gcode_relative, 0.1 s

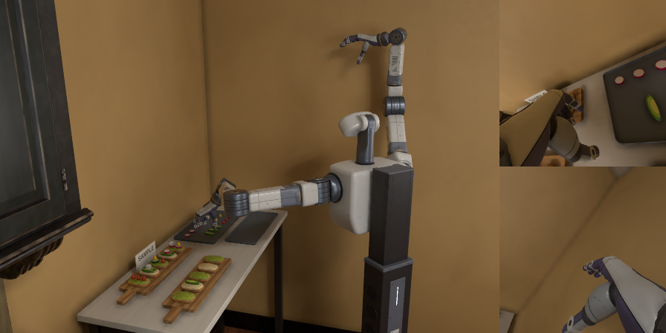R 376 -179 867, 58 37 -72, 63 36 69, 96, tips 15 -12 123, 21 106 124, 4 106 125, -13 107 122, -28 104 102. L 482 559 97, -1 0 -100, -42 -91 0, 47, tips 15 -4 124, 16 -88 125, 7 -44 74, -10 -40 66, -21 -39 60. Base. Camera -1286 1208 871, 86 -44 -25, -45 -89 -2

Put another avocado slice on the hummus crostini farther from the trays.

T2 G91 G1 X23.8 Y-13.0 Z-8.8 A0.2 B0.4 C-4.9 S46.4
